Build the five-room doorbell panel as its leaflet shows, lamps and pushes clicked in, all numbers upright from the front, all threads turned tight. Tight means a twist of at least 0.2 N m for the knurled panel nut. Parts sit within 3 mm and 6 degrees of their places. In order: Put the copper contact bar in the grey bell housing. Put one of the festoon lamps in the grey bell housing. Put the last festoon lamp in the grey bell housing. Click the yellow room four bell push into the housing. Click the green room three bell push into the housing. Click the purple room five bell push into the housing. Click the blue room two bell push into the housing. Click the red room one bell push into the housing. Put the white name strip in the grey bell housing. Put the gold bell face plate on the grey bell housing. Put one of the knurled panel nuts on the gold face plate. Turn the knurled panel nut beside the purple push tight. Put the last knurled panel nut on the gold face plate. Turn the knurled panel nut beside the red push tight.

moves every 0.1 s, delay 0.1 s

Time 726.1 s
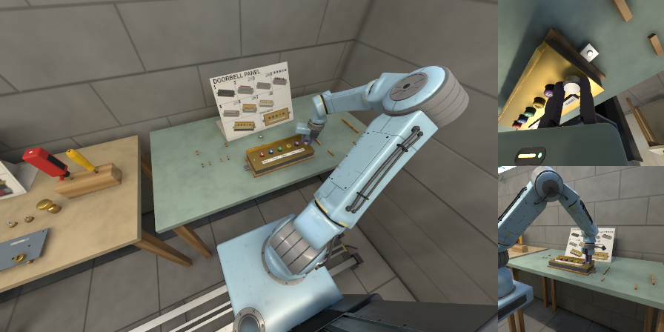C552 R571642394500600500597500475024e585546327

R497500497501547501500
R496500497501552501500
R496500498500554501500
R495500499500553501500
R495500500501554500500
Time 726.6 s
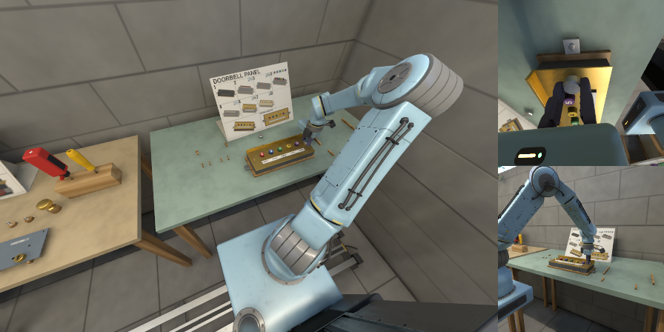C552 R569642392500600500543500410024e577541328

R495500501501554500500e483494503
R495500502501553501500
R495499503501553501500
R496499504500553500500
R497499505500553500500
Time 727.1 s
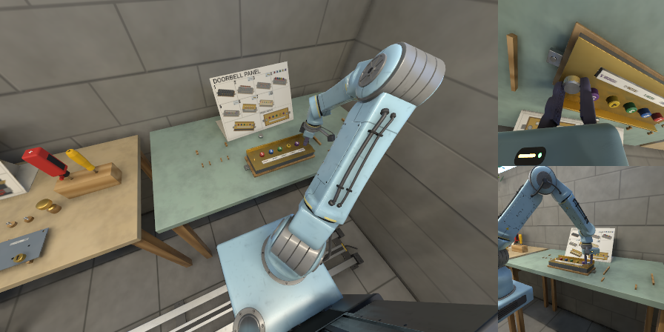C552 R566642393499600501445500417024e567537330

R497499505500553500500
R498499506500554501500
R499499506500554501500
R500499506500553501500
R501499506500554501500
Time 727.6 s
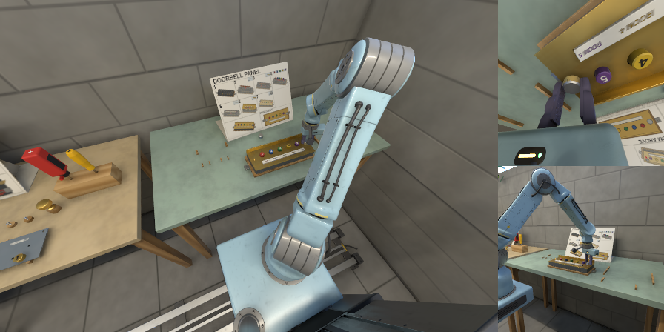C552 R565642395500600501400500504024e556537334

R502499505500554501500
R503499504501552501500e490501506
R504499504501553501500
R504499503500555502500
R504499502500553502500
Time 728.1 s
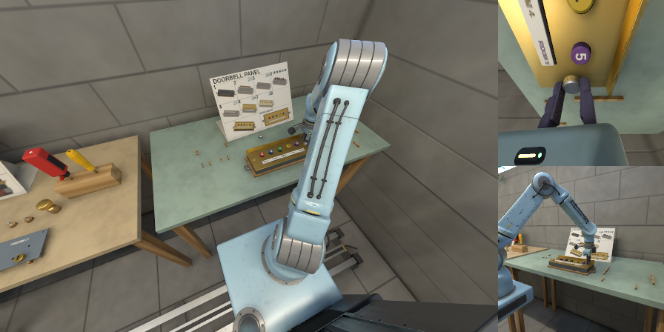C552 R567642398501600500452500588024e548537338

R504499501501554501500
R504499500501554501500
R504499499501554501500
R503499498501553501500
R502499497501553501500
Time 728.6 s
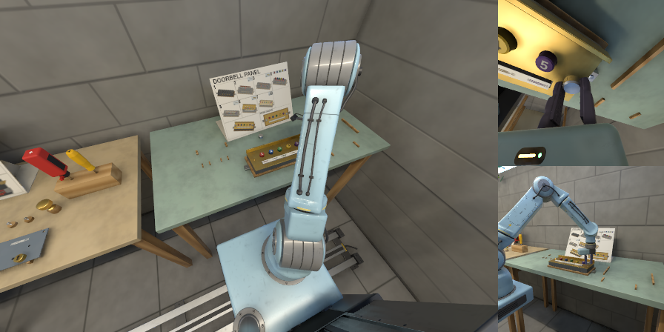C552 R570642397500600500551500586024e540539342

R501499497500553501500e486502504
R501499496500554501500
R500499496501554501500
R498499496501554501500
R497499497500554502500
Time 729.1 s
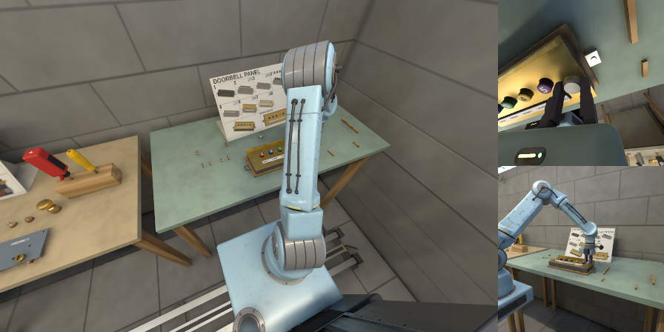C552 R571643395500600500600500501024e531541345

R496499497500552502500
R496499498501543501500
R497499499501532501500e480510506
R498499501501518501500
hold
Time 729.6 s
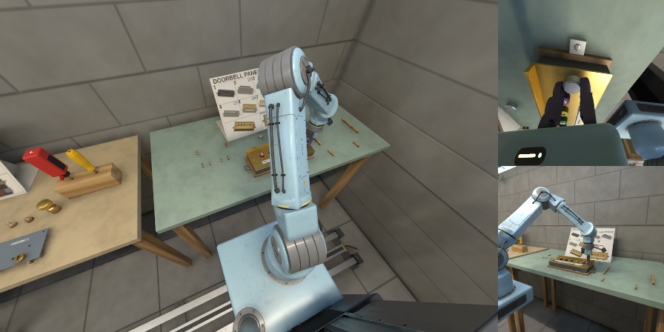C552 R570642392500600500566500425024e519545348

R499499502
hold
R500500500500500500500
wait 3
R500500500500500500500
hold
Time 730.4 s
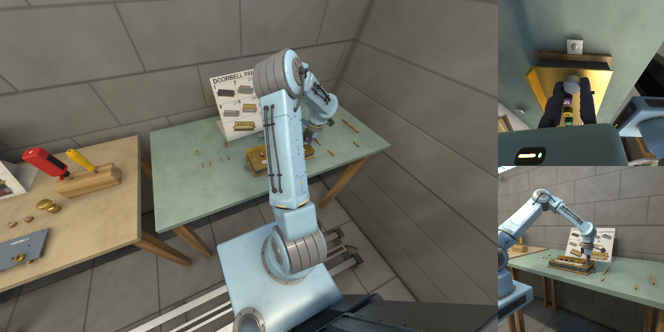C552 R570642392500600500561500421024e517546349

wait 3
R500500500500499500510
R500500500500499500507
hold
hold
R501500500501493501500
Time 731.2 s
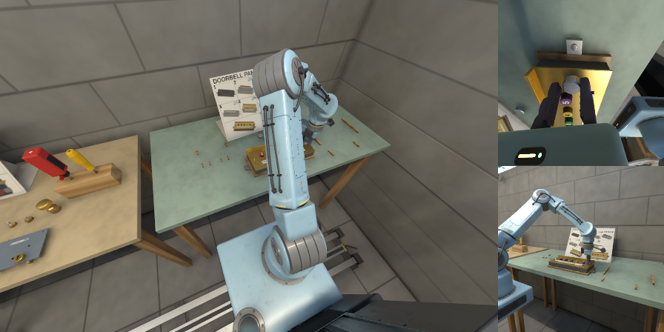C552 R570642392501600500561500421031e517546349

R503500500501481501500
R505500501500468500500
R504500503500456499500
R504500506500449499500
R502500507500447499500
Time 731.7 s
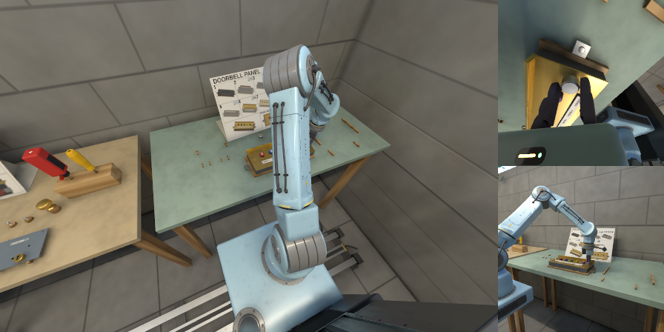C552 R572642393500600501590500456031e524543347

R500500507500445499500
R499499507500447500500
R498500507499447499500e521496495
R496501506500447499500
R494500505500446500500
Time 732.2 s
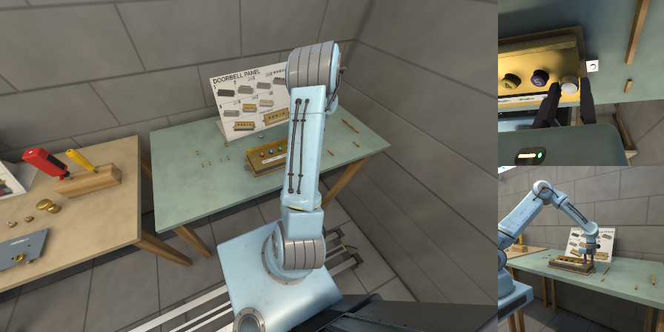C552 R572642397500600500584500554031e535540344

R494500504500446499500
R494500502500447499500
R493500501500446499500
R493500500500447499500
R492500498500447499500
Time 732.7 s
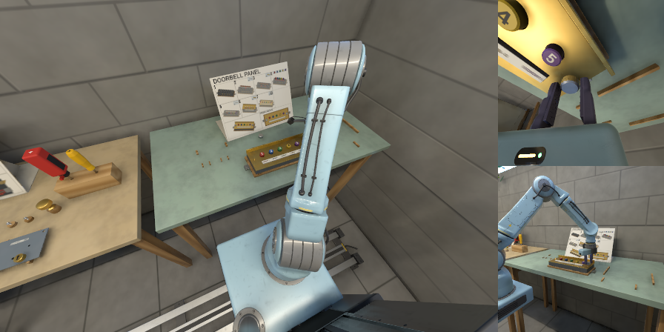C552 R568642399500600501497499600031e543538341

R494500496500448499500
R495500496500447499500
R495500495499446499500
R496500493499447499500e518498491
R498500493500447500500e519498490
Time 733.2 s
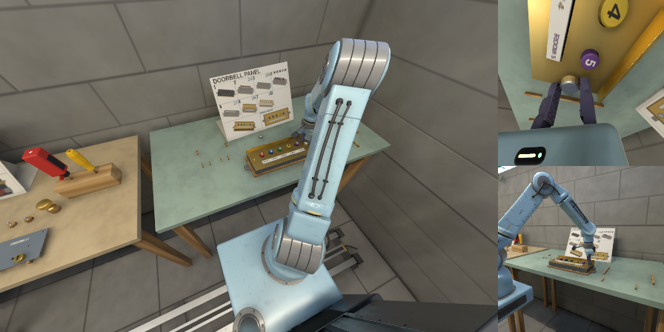C552 R565642397500600501413500549031e551537337

R500500493500447500500e518498491
R501500493500446499500
R503500493500446499500
R504500493500446500500
R504501495500446500500
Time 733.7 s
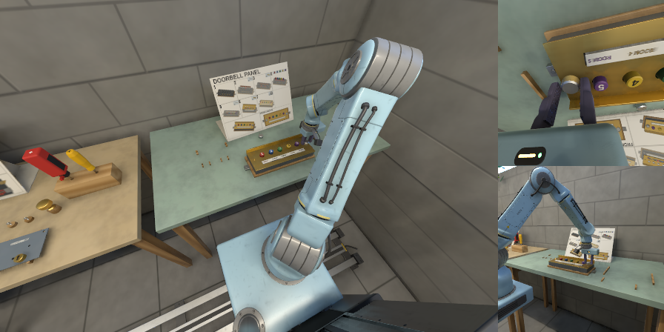C552 R565642393500600501413500450031e561536332

R506500496500447499500
R507500497500446499500
R507500498500447500500
R507501500500447500500
R507500502500448500500
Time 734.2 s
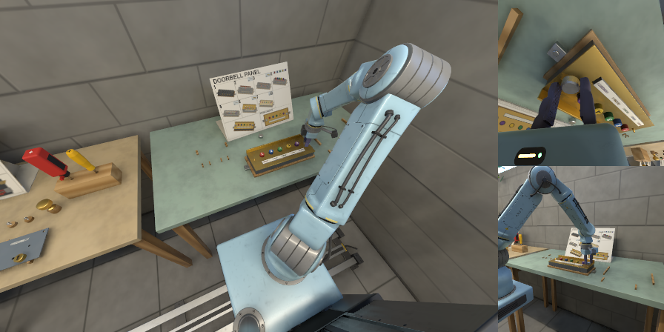C552 R568642391500600501499501400031e571538328

R507500503500448499500
R506500504500448499500e521511497
R504500505500449500500e523514498
R504501505500453500500e525516498
R501501505500463500500e519514500
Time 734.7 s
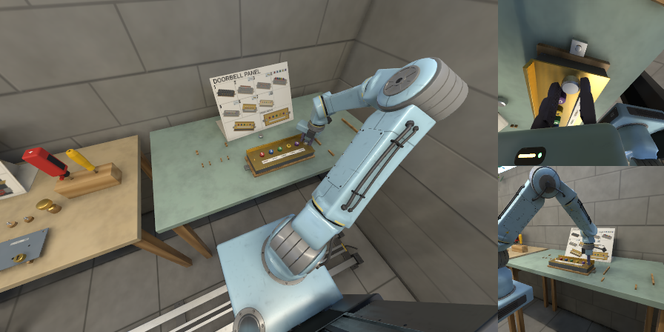C552 R571642393500600501588501452031e585545326

R499500504500475500500e510509502
R498500502500488500500
hold
hold
R500500500500501500469
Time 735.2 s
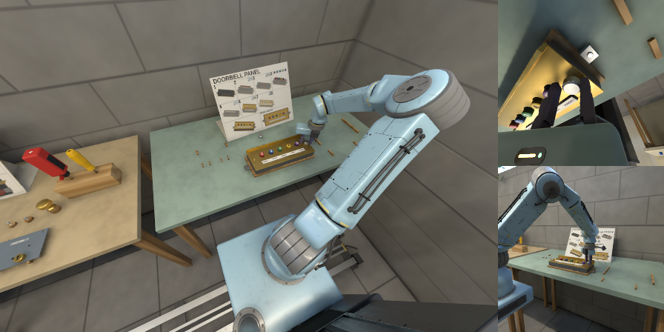C552 R571642395500600501598501482031e587548327

hold
hold
hold
hold
hold
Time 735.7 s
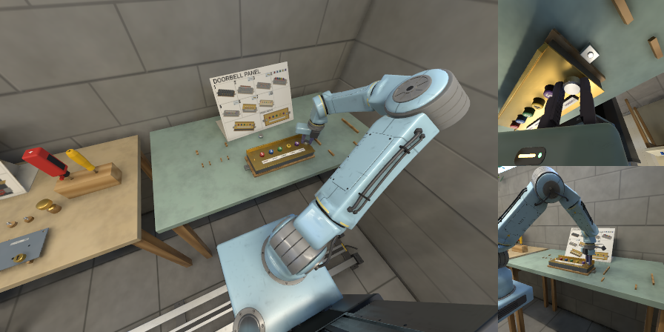C552 R571642395499600501598501481024e587547327

hold
R500500499499509500500
R499500497499521500500
R498500496500534500500
R497500495500545500500
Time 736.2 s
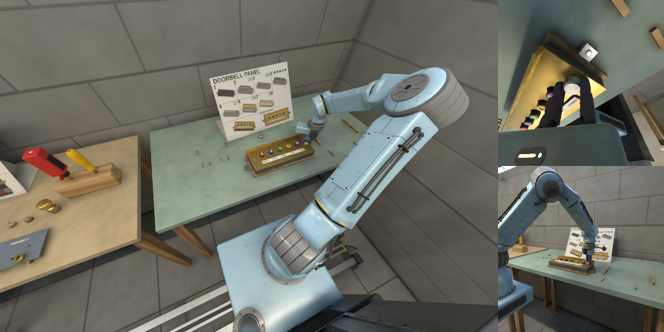C552 R571642394500600500594501467024e586547327

R496500496500549500500
R496500496500550501500
R495500497500552501500
R494500498500553501500e484492502
R494500500500554500500e484493503
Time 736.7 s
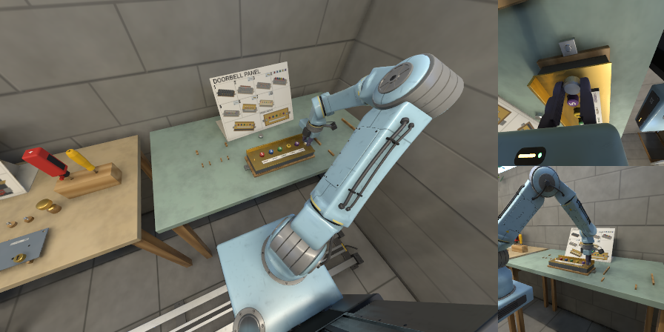C552 R569642392499600500519500402024e575540328

R494500501500553500500
R494499502500553501500
R495499503500554501500
R496499504500554501500
R497499505500553501500
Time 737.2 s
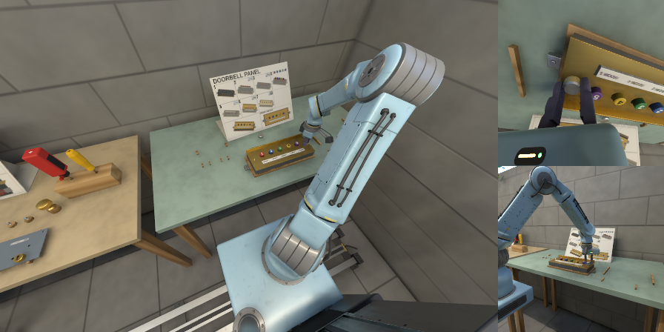C552 R566642393499600501433500426024e567538330

R498499505500553501500
R499499506500553501500
R500499506500553501500
R501499506500554501500
R502499505500553501500e489501506
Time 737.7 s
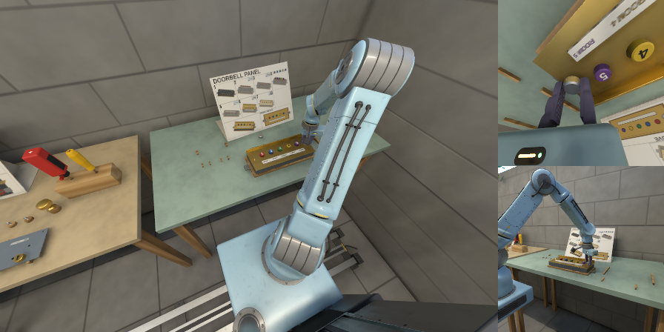C552 R565642395500600501402500519024e557537334

R504499504500553501500
R505499504501554501500
R505499503501553501500
R506499501501553501500
R506499500501553501500
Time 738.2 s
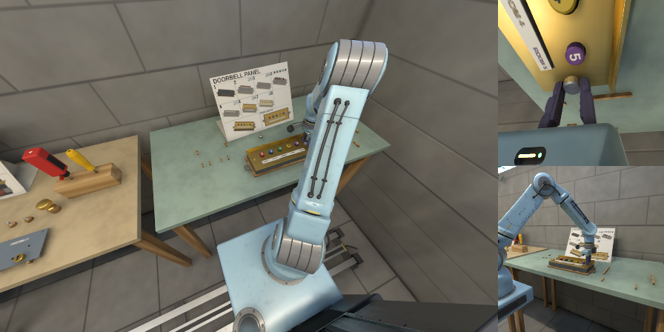C552 R567643398501600500466500594024e549538338

R506499499501554501500
R506499498501553501500
R505499497500554501500
R505499495500554501500e487501503
R504499495500553501500e487501503
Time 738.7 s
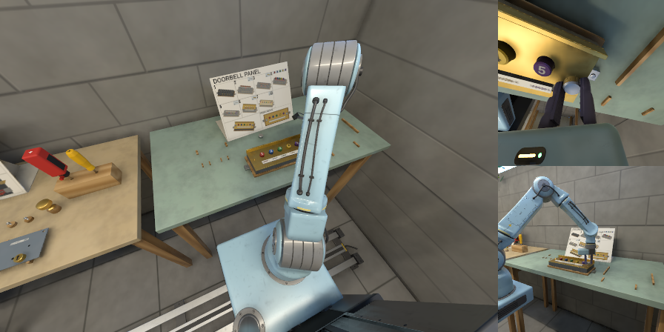C552 R570643397500600500563500578024e540539342

R503499494500553501500e484502504
R501499494500553501500e483503504
R500499493500553502500
R499499493500554502500
R498499494500554502500
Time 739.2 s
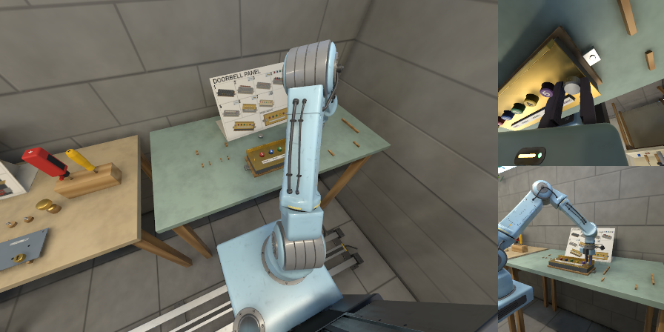C552 R571643394500600501599500487024e531540344

R497499495500546502500
R497499496500534501500e481508506
R498499498500521501500e484507506
R499499499500509501500
hold
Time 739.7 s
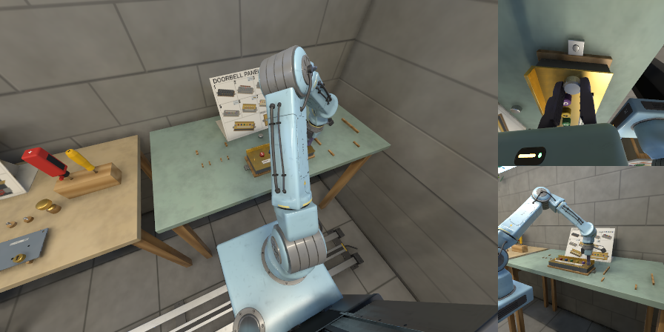C552 R570643392500600500563500422024e520545347

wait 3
R499498499
hold
hold
R499498499501500501510
R499498499501500501508
hold
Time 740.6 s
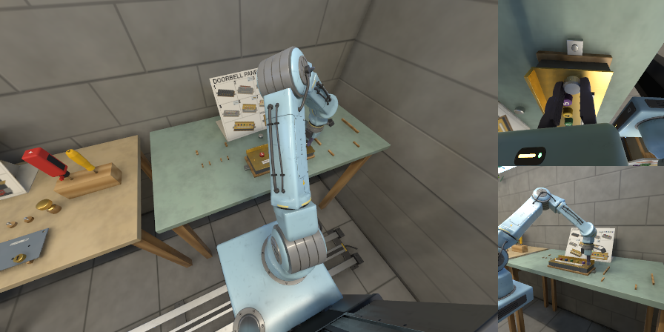C552 R570643392500600500561500421026e520545348

hold
R500501500500497500500
R503501500500487499500
R505500501500475499500
R506499503500461499500
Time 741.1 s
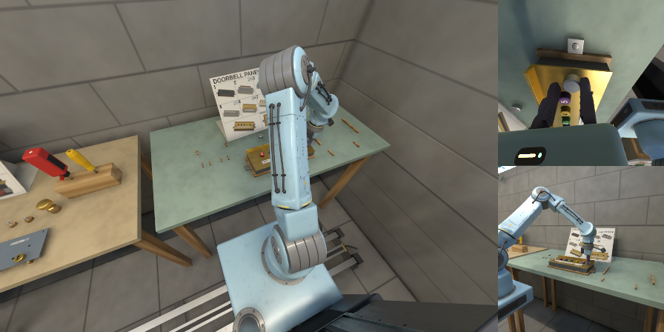C552 R570642392500600501568501427032e521544347

R504499506500452499500
R502500507500447499500
R501500507500446500500
R500500507500447500500
R498500507500447499500
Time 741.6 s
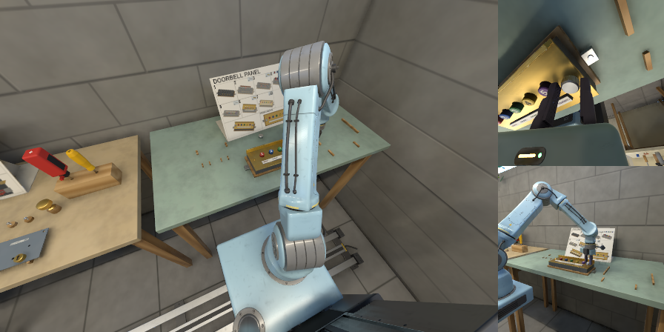C552 R572642396500600501598500518032e534540344

R496500506500447499500
R495500505500447499500e519497494
R494500504500447499500
R494499503500447499500
R493499502500448499500
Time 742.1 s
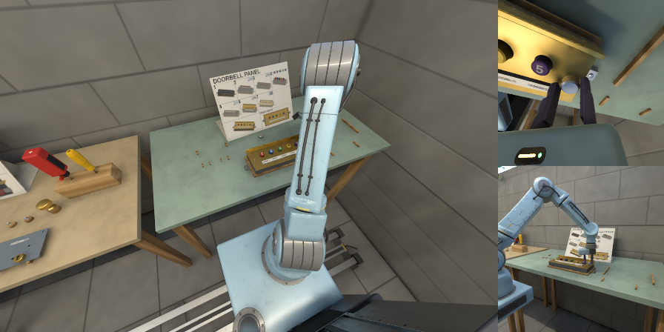C552 R570642398500600501544499590032e541539341

R493500501500446499500
R493501499500447499500
R493500497500446499500
R494500495499447500500
R495500494499448500500
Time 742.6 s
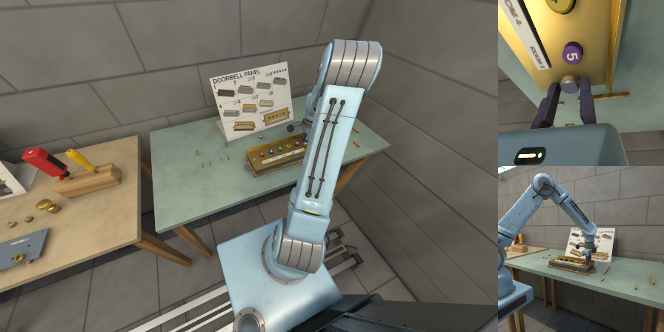C552 R566642398500600502446499584032e549537338

R496500494500447499500e517498491
R497500494501447499500
R499500493500447499500
R500500493500446499500
R502500493500447500500
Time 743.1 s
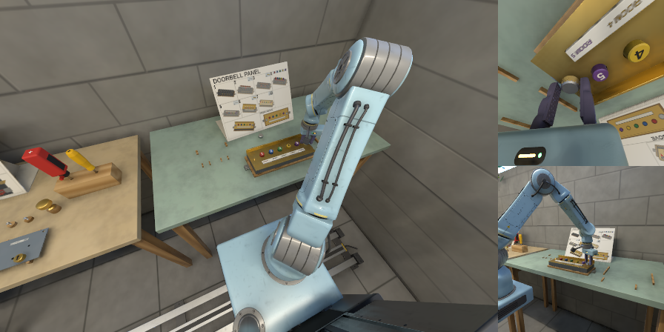C552 R564642395500600501400500497032e557536334

R503501493500447500500
R504501494500447499500
R506500495500447499500
R507500496500446499500e522505493
R507500498500447500500
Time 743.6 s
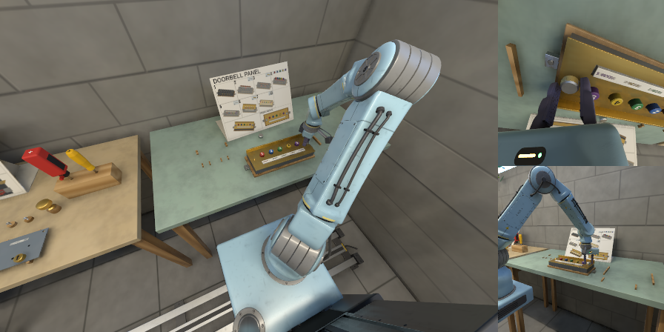C552 R566642391500600501451500413032e567537330

R507500499500446500500
R507500501500447499500
R506500502500448499500
R506500504500449500500
R506501504500450500500
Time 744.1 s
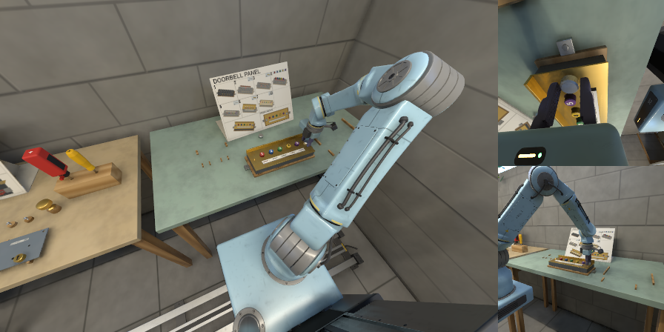C552 R570642391500600501549501413032e578541327

R504501505499451500500e525516498
R501500505499459499500e524517499
R500500505500469500500e514511500
R499500503500483500500
R500500501500494500500
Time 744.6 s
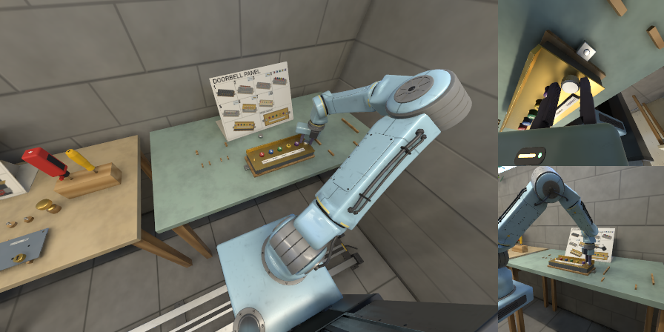C552 R571642394500600500597500476032e588548326

hold
hold
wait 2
R500501500
hold
hold
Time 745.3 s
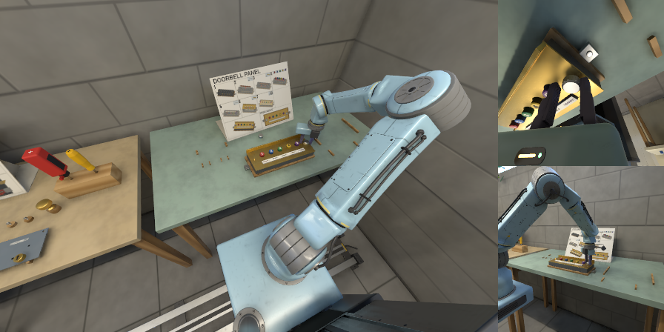C552 R571642394500600500598500481032e588548327

hold
R500500500500500500468
hold
hold
hold
hold
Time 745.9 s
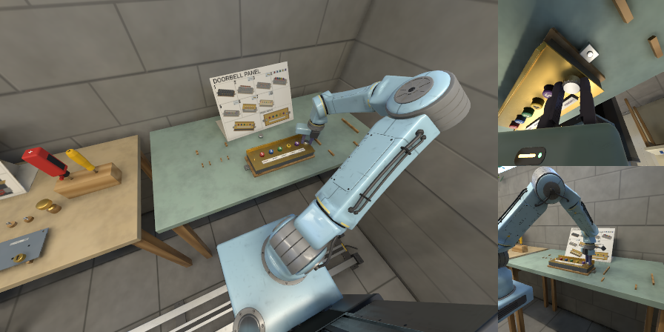C552 R571642394500600500598500481025e588548327

hold
R500500500500505500500
R500501499500516500500
R499501497500529500500
R498501496500541500500
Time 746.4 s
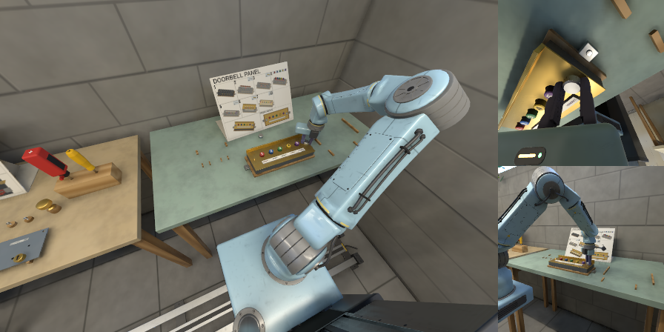C552 R571642394500600500596500471024e587547327

R497501496500548501500
R496501497500551501500
R496501498500551500500e486491501
R496501499501551500500e486492502
R495500499501553500500e483492503
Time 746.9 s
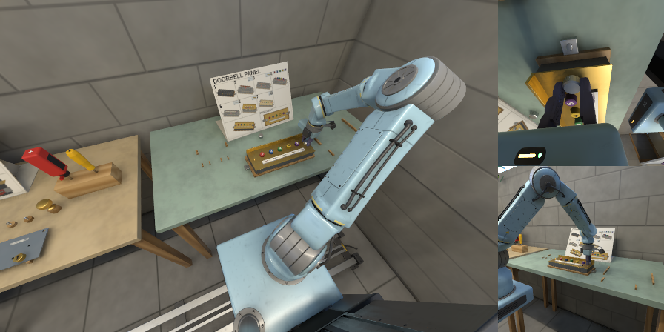C552 R569642392500600500537500407024e580542327

R495500500500555500500
R496500501500554501500
R496500502500554501500
R497500503500554500500
R498500504500554500500
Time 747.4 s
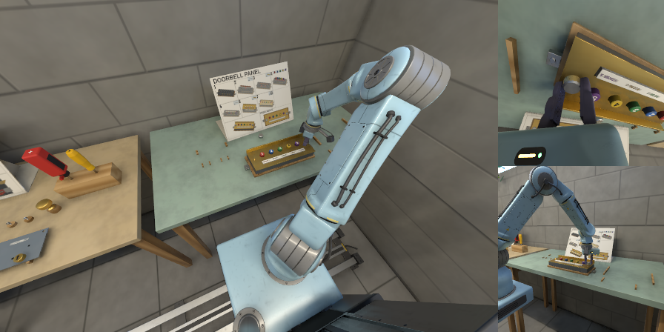C552 R566642393499600501440500420024e570539330

R498500504500553500500
R499500505500555501500
R500500505500554501500
R502500504500553501500
R502500504500554501500e488501507
